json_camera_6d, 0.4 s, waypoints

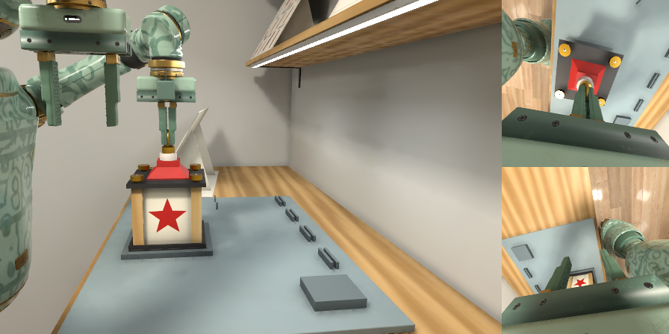R -201 -61 474, -2 98 18, -99 1 -16, 55. L -166 -57 792, -2 98 18, 99 -1 14, 3. Base. Camera 322, 2 -98 -18
{"right": {"position": [-0.201, -0.061, 0.474], "rotation": [0.160, 0.182, -0.970, -0.987, 0.009, -0.161], "gripper": 0.055}, "left": {"position": [-0.166, -0.057, 0.792], "rotation": [-0.140, -0.183, 0.973, 0.990, -0.008, 0.140], "gripper": 0.003}, "base": [0.000, 0.000, 0.000]}

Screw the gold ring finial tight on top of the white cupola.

{"right": {"position": [-0.201, -0.062, 0.474], "rotation": [0.160, 0.181, -0.970, -0.987, 0.009, -0.161], "gripper": 0.055}, "left": {"position": [-0.167, -0.057, 0.793], "rotation": [-0.079, -0.183, 0.980, 0.997, 0.004, 0.081], "gripper": 0.030}, "base": [0.000, 0.000, 0.000]}
